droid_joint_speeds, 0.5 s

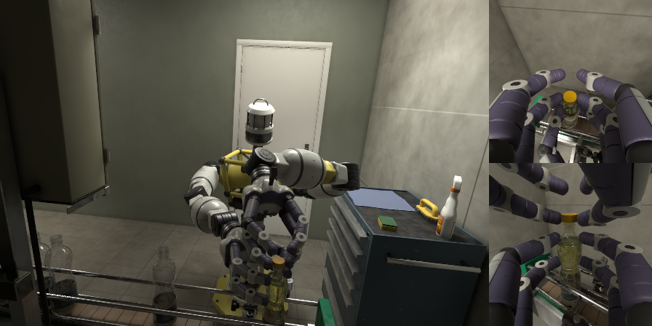R joints 89 -16 -62 35 -116 14 -90, 1081 376 170, 68 73 -2, 73 -68 0, 35, tips 30 -32 233, 29 29 233, -29 31 233, -29 -33 233. L joints 120 24 -101 66 -128 78 -19, 1089 384 269, 79 43 -43, 47 -88 -1, 22, tips 29 24 234, 29 -23 234, -29 -28 236, -29 27 235. Torso joints 366. Camera 1649 486 632, -91 -33 -25, -36 93 6

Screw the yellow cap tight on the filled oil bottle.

[0.00, 0.00, 0.00, 0.00, 0.00, 0.00, 0.00, 0.90, 0.000, 0.000, 0.000, 0.000, 0.000, -0.002, 0.000, 0.000, -0.002, 0.000, 0.000, -0.002, -0.11, 0.46, 0.25, 0.22, 0.53, -0.75, -1.02, 0.88, 0.000, 0.000, 0.000, 0.000, 0.000, 0.000, 0.000, 0.004, -0.001, 0.000, -0.003, 0.000, 0.000]
